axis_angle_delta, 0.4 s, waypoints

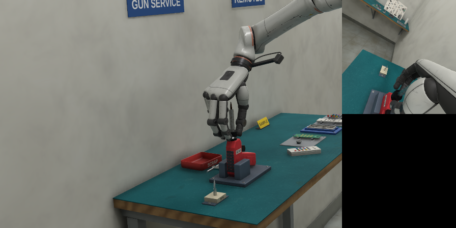R 583 -1 928, -2 0 -100, 20 98 -1, 31, tips 22 40 176, 33 93 177, 8 91 177, -14 60 82, -32 59 74. Base. Camera -252 1314 1305, 62 -76 -20, -79 -62 -7

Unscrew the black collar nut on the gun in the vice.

position: -0.3 0.0 0.0; rotation: -0.01 -0.02 -1.00 38.7; gripper: 3.4; thumb: 0.0 -0.2 0.1; index: 0.0 0.2 0.1; middle: 0.0 0.2 0.1; ring: 0.0 -0.1 0.9; little: 0.0 -0.2 0.8
base: 0.0 0.0 0.0
